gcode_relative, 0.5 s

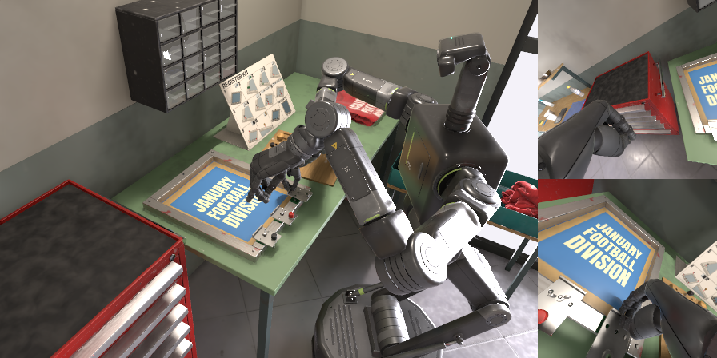R 414 -175 69, -13 10 -99, 87 -47 -16, 0, tips 15 39 124, 23 54 125, 7 54 125, -10 43 56, -22 42 51. L 502 255 401, 0 0 -100, -100 0 0, 0, tips 13 -48 121, 21 -45 123, 5 -51 125, -12 -51 122, -28 -88 110. Base. Camera 515 948 975, -1 -79 -61, -100 -2 5

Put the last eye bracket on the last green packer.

T1 G91 G1 X0.7 Y0.4 Z-8.8
T2 G91 G1 X0.0 Y0.0 Z0.0 A0.0 B0.0 C0.0 S0.6
